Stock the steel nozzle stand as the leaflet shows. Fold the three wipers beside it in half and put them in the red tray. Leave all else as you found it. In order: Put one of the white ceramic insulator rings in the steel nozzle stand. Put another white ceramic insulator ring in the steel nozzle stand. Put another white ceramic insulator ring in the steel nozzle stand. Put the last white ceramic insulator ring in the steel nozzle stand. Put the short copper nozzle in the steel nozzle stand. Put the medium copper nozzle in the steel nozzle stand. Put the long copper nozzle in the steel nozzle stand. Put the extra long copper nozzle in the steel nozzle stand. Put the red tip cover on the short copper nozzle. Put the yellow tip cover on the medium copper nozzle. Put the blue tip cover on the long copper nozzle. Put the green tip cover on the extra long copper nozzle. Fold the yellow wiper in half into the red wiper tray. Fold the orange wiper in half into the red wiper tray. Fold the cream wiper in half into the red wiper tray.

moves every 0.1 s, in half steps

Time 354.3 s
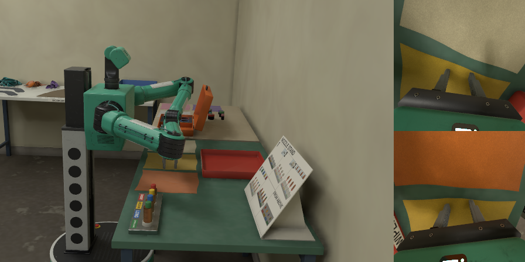C515 R473676725500600500402500479046e477617632 L472677777500600500598500520045e484593864

hold
hold
L498502501500500500497
R500504500500500500494 L498502501500500500494
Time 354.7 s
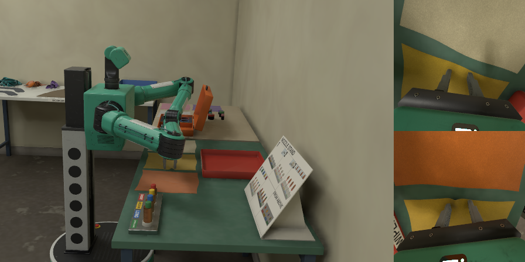C515 R473676725500600500402500479040e477617632 L472677777500600501598500520038e484593864

hold
hold
hold
R497504499500500500495 L498502501500500500495
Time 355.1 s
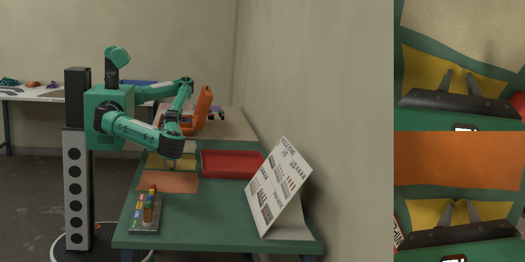C515 R473676725500600500402500479035e477617631 L472677777500600501598500520035e484593864

hold
L497502499500500500497
hold
R497504499500502500494 L498502501498500501497
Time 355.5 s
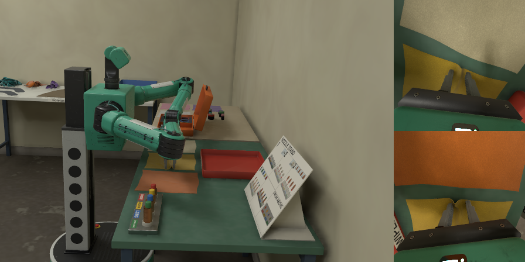C515 R473676725500600500402500479031e477617631 L472677777500600501598500521028e484593864

hold
L498502501500500500497
hold
hold
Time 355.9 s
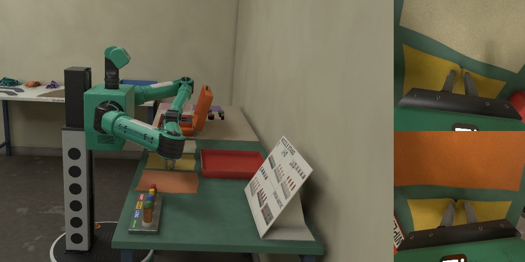C515 R473676725500600500402500480025e477617631 L472677777500600500598500520023e484593864

R500504500500500500494 L497502499500500500497
hold
L498502501500500500497
R500504500500500500495 L498502501500500500494
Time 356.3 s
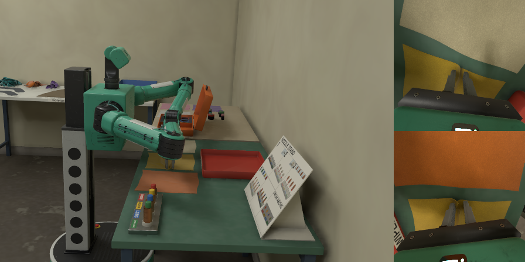C515 R473676725500600500402500480020e477617631 L472677777500600500598500520018e484593864

hold
R497504499500500500492 L497502499500500500492
R497504499500500500492 L497502499500500500492
L498502501500500500495
